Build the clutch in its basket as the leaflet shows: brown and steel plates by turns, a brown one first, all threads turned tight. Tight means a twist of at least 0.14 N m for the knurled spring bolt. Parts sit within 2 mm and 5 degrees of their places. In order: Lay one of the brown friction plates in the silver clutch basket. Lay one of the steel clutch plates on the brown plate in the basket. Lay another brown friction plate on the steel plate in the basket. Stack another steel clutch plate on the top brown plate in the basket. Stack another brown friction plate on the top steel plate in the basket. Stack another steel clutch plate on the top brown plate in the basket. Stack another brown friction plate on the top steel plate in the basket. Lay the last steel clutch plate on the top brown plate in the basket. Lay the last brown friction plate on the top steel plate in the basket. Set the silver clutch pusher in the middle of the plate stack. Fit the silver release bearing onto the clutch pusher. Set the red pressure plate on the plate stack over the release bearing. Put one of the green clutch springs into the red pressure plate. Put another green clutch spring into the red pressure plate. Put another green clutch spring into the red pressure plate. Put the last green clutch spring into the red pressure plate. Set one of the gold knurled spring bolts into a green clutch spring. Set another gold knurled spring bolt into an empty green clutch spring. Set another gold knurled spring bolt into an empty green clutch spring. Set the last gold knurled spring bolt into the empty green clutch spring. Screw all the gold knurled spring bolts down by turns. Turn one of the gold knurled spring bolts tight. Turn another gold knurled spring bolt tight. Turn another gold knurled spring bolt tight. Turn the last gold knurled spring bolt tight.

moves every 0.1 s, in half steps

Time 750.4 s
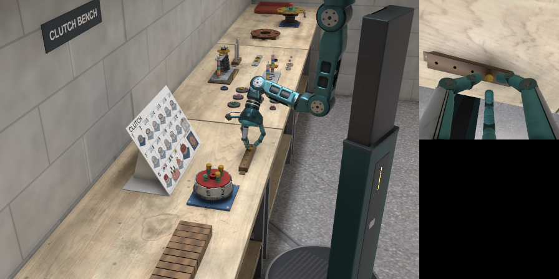C528 R540745707500600500551500586033t500475653i521512653m479512653e605694689

hold
R500500500
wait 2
R500516500t500505500i495497500m505497500
R500532500
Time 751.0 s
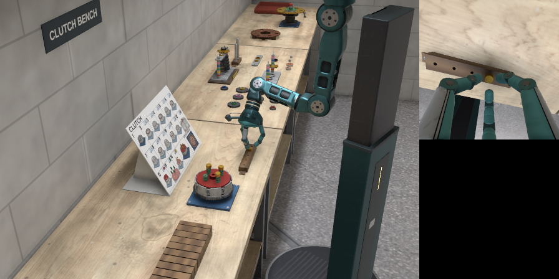C528 R539747707500600500551500586028t500478653i519511653m481511653e605694689

R500534500t500505500i495497500m505497500
R500522500t500505500i495497500m505497500
R500510500t500505500i495497500m505497500
R500504500t500505500i495497500m505497500
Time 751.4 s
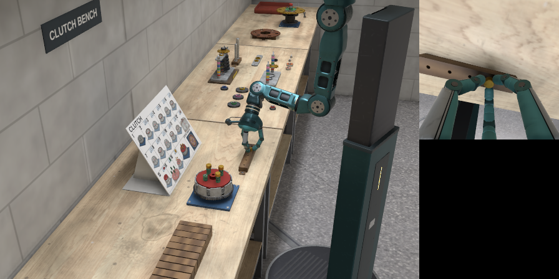C528 R539751707500600500551500586018t500483653i515508653m485508653e606694689

Rt500503499i496498498m504497498
Rt500506496i491495494m510495494
Rt500510494i486492491m514492491
Rt500511495i486492492m514492492
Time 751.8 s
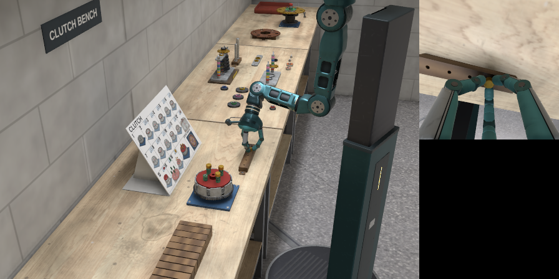C528 R539751707500600500551500586015t500484652i513508652m487508652e606694689

Rt500510495
hold
hold
R500484500
R498466496
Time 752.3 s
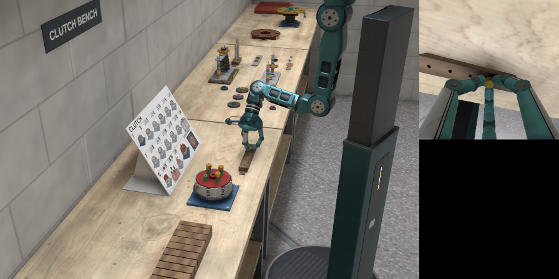C528 R539749707500600500551500586015t500484652i513508652m487508652e606694689

R485456476498498499500
R471456453497494498500
R457462430496490495500
R450468415496490495500
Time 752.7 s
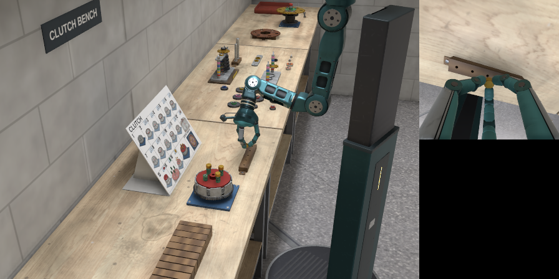C528 R533741696503600498547500588015t500484652i513508652m487508652e602693690

R448472407496490495500
R451472407495488497500
R452470405495488497500
R453468406497490498500
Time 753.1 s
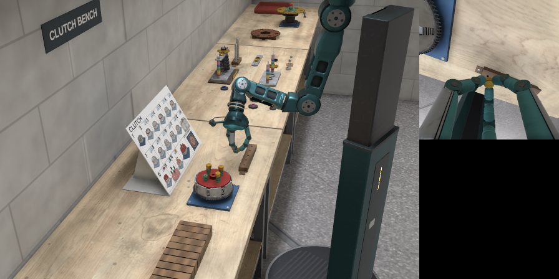C528 R523735677506600496540501592015t500484652i513508652m487508652e593692689

R453466406497490498500
R452466408498490499500
R450464408500490500500
R448466410500492500500
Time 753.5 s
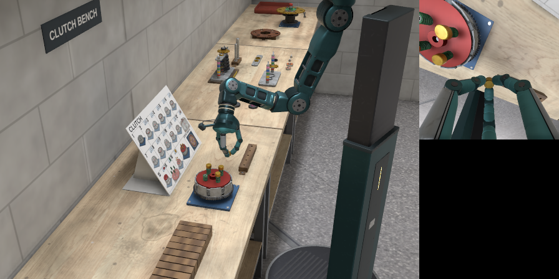C528 R513728658507600497533500594015t500484652i513508652m487508652e580689685

R447466409499492502500
R443470411500494504500
R439474413503494507500
R438480415502496508500
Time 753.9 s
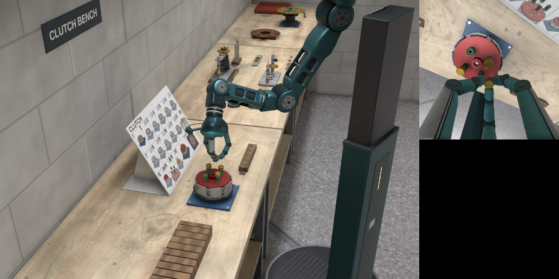C528 R502722640505600499529500596015t500484652i513508652m487508652e567682676

R442494424502496508500
R448508436502498508500
R467522462
R487530487500500504500
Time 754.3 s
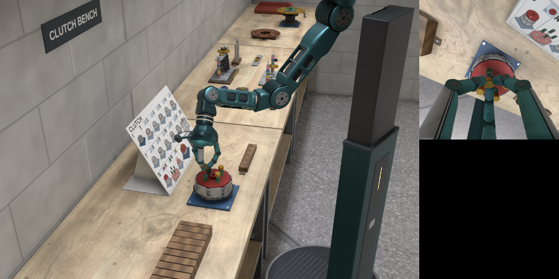C528 R493725628501600500528499596015t500484652i513508652m487508652e559675668

R499524502
hold
hold
hold
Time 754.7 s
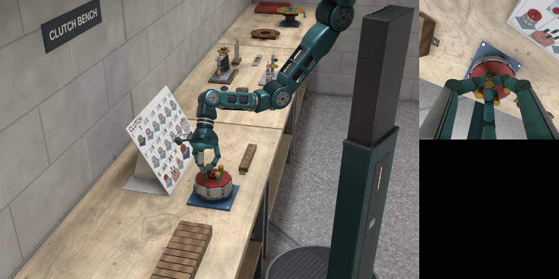C528 R493727628500600500528500596015t500484652i513508652m487508652e559675669

hold
hold
hold
R502506501
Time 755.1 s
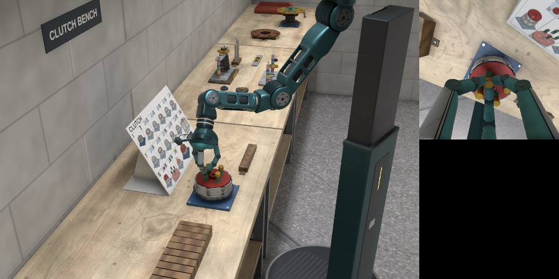C528 R493727628500600500528500596015t500484652i513508652m487508652e559675669

R503514499
R503518499
R500518500
hold
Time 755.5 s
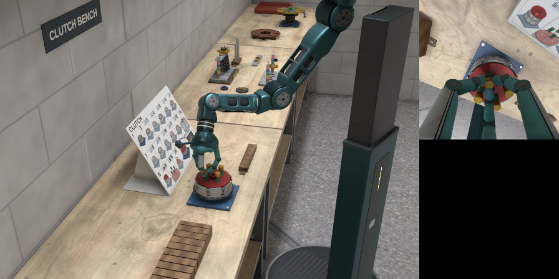C528 R493730628500600500528500596015t500484652i513508652m487508652e560676669

R500504500
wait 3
R500502500t500505498i493496497m507496497
Rt500499500i499500500m501500500
R500500500i501500500m499500500
R500496500t500499500i501501500m499501500
R503482499502496501500t500498500i502501500m498501500
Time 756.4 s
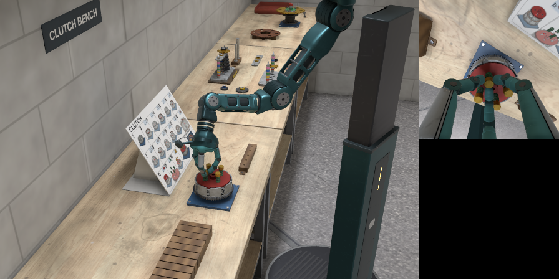C528 R493729629500600500528500596019t500482652i515509653m485509653e560676669

R507468500505492503500t500498500m498501500
R514468500512484508500i502501500m498501500
R522478500518476509500t500499500i502501500m498501500
R524486499521470511500t500499500m498501500
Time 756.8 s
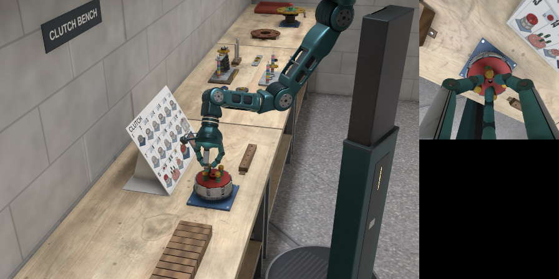C528 R496724629494599508515493599024t500480652i517510653m483510653e561676667

R523490498521470511500t500499500
R522494500522470510500
R521494501522470510500t500499500
R519494503521468511500
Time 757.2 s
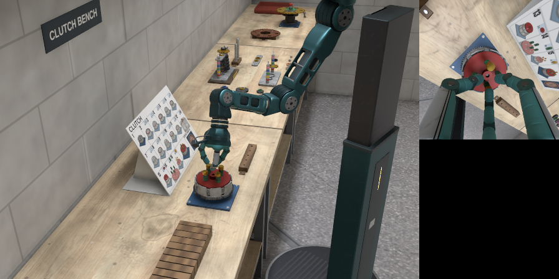C528 R500722629483596521495478597026t500479652i518510653m482511653e565678665

R518494502521468511500
R518494502524470511500
R518494502524470511500
R516496501521470511500
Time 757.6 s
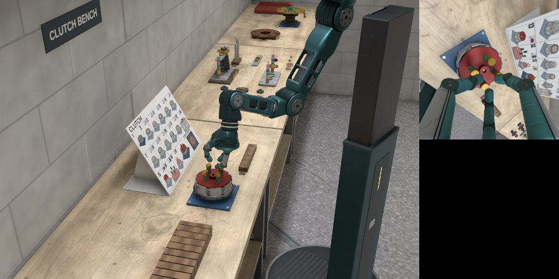C528 R503721630471591530479463591026t500479652i518510653m482511653e570680662

R515498503521470511500
R515500503521470511500
R515500503521470511500
R516502501521470511500
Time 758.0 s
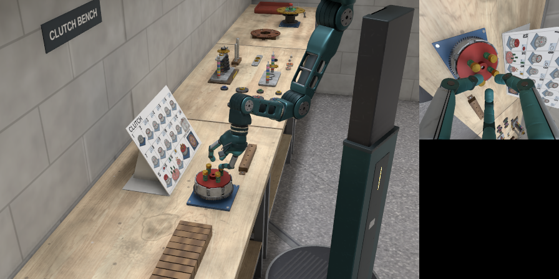C528 R505721630457583535464448578026t500479652i518510653m482511653e575682662

R516502498521470511500
R514506500522468510500
R513508499521468511500
R514508500521470511500
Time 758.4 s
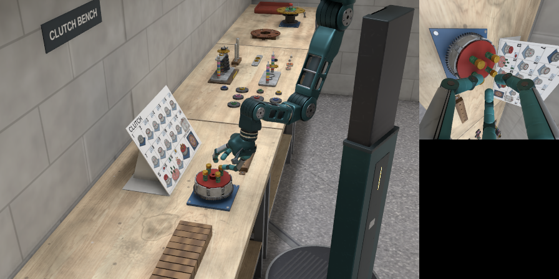C528 R508722630441572535452433557026t500479652i518510653m482511653e581685662

R516508498521470511500
R516510498521470511500
R514510497520470513500
R513510499520470513500
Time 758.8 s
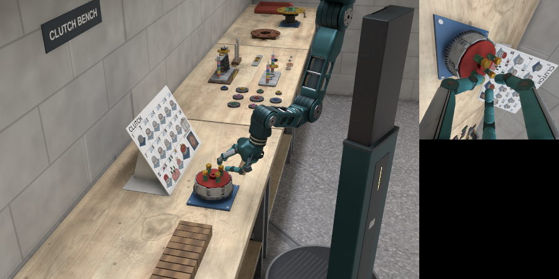C528 R510723630429563532449423538026t500479652i518510653m482511653e587688664

R511510498521470511500
R504512498520472510500
R494512501516476508500
R476512508508486505500
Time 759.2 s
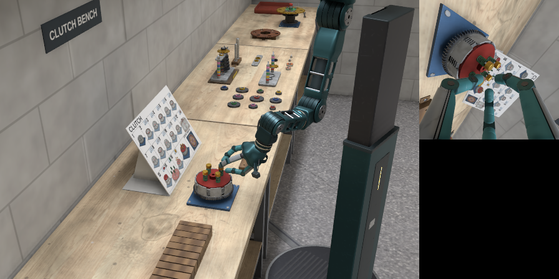C528 R511725629418553524450415515026t500479652i518510653m482511653e592689667

R460510515
R454504513500500500500
R460502510
R477500507
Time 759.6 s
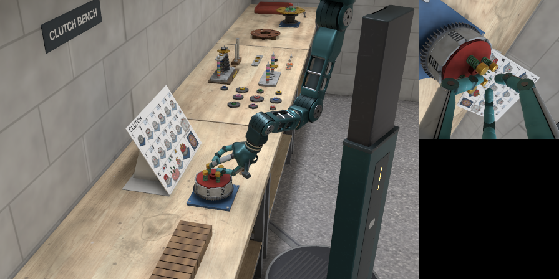C528 R502726632418552524450415515026t500479652i518510653m482511653e588688667

hold
hold
hold
R500500500
R499500502
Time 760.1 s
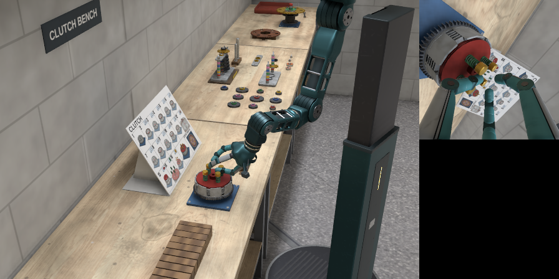C528 R502726632418552524450415515026t500479652i518510653m482511653e587688667

R501500513
R500500526
R479500529
R451500528
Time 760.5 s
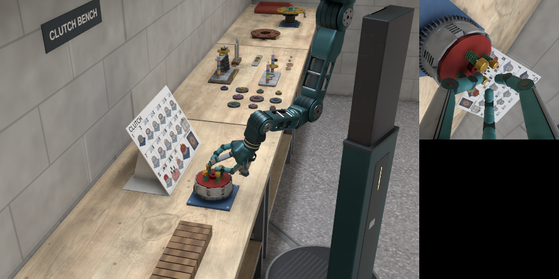C528 R501726634418553523450415515026t500478652i518510653m482511653e588689668

R432500532t500501500
R425502535t500502500
R427500536
R431500534t500503500
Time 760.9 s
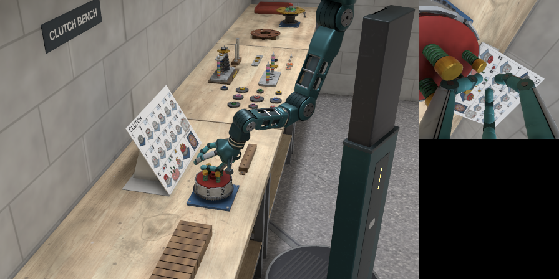C528 R487726638418553524450415516027t500477653i518510653m482511653e579685666

R445500531
R458500521
R469500492
R477500469t500503499
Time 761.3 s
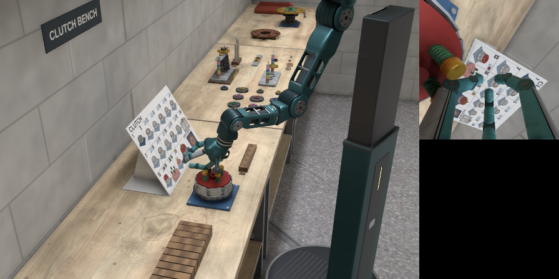C528 R479726641419553525450415516026t500479653i518510653m482511653e572682664

R498498463t500501500
R520500472t500499500
R543498470
R560498465t500497500
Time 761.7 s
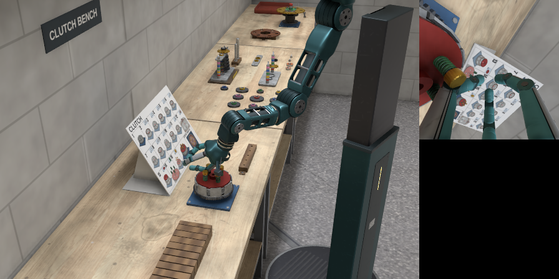C528 R480726636418553524449415514025t500480652i518510653m482511653e573682662

R569498466499500502500
R573498464
R577500461t500497501
R573498468t500497501
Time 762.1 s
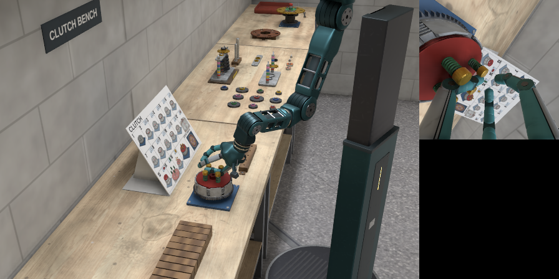C528 R494726632418552523450415513025t500480652i518510653m482511653e582686664

R554498497
R529498528
R488500545498504499500
R453500536t500501500
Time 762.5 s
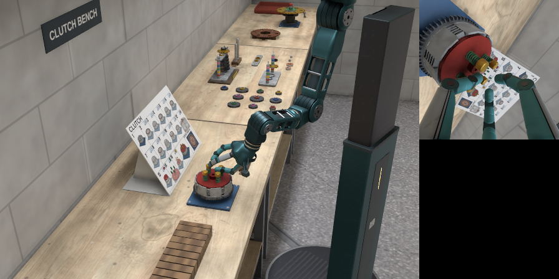C528 R501726634418552522450415514027t500477653i518510653m482511653e588689668

R432500532
R427502536t500503499
R427502536t500503499
R432500535t500503499
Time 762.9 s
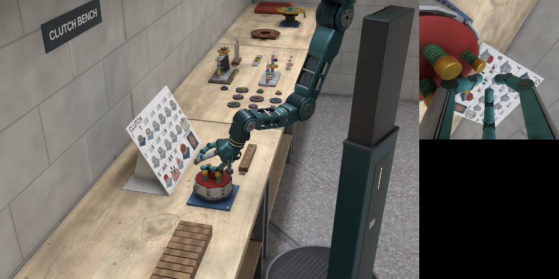C528 R487726638418553524450415516027t500477653i518510653m482511653e579685666

R445500531t500503499
R458500521
R469500492
R479500465t500503500
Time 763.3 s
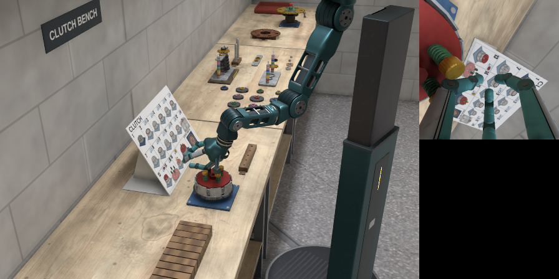C528 R478726640419553525450415516025t500479652i518510653m482511653e572682664

R499500461t500501500
R522500474t500499501
R544500469
R559498467t500497501
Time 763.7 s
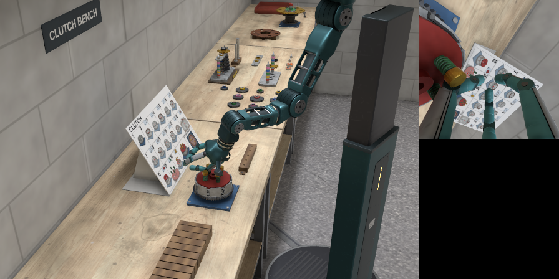C528 R481726636418552524449415514025t500481652i518510653m482511653e573682662

R568498465
R573498464t500497500
R575500460t500497500
R574498467t500496500
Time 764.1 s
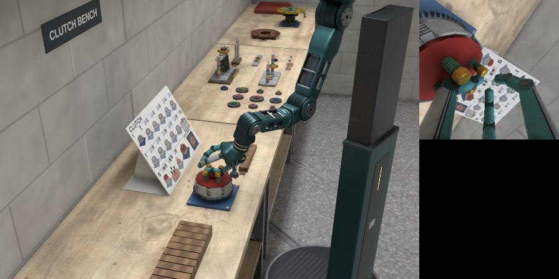C528 R494726632418552523449415513025t500480652i518510653m482511653e582686664

R554498497
R529498528
R488500545
R453500536t500501500
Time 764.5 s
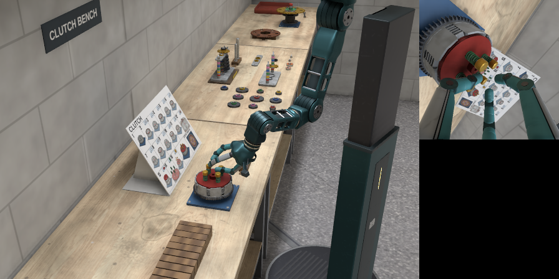C528 R501726634418552522449415514027t500476652i518510653m482511653e588689668

R433502531t500502500
R427502536t500504500
R427502536t500504500
R431500537
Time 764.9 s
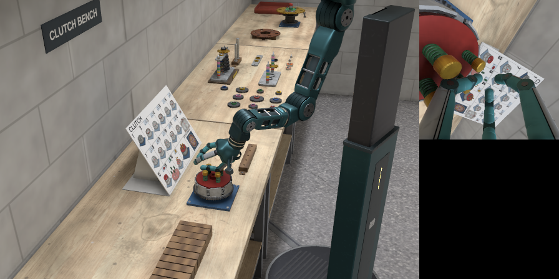C528 R487726638418553523450415516027t500477653i518510653m482511653e579685666

R445500531t500503499
R458500521t500503499
R471500493
R480500468
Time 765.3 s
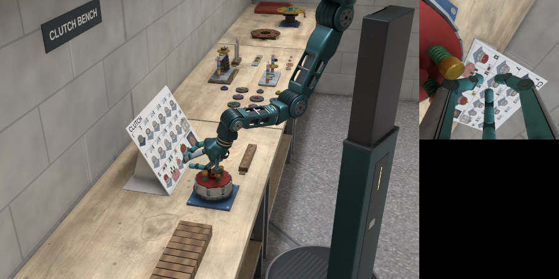C528 R479726640419553524450415516026t500479652i518510653m482511653e572682664

R499500461
R520500472t500499500
R544500469
R560498465t500497501
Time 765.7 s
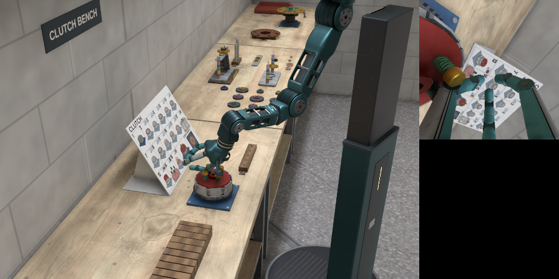C528 R479726637418552524449415514024t500481652i518510653m482511653e573682662

R570498464t500497501
R573498464
R575500460
R571500463t500496501
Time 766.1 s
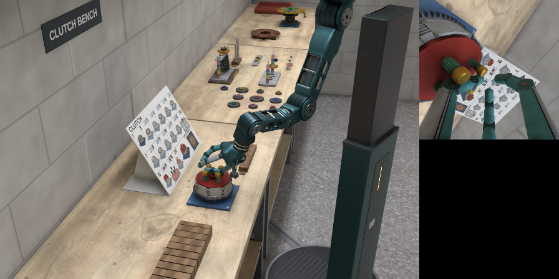C528 R494726632418552523449415513025t500480653i518510653m482511653e582686664

R547498471t500496500
hold
R501500487
hold
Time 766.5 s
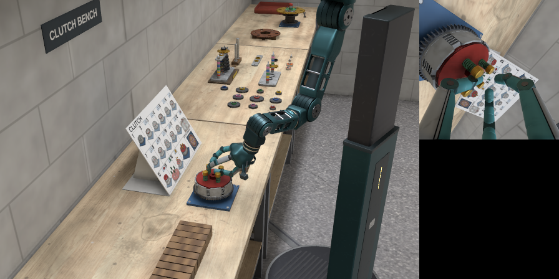C528 R501726630418552524450415513026t500478652i518510653m482511653e586687664

R498500492
R506498516t500498501
R510500540
R487502546t500500501
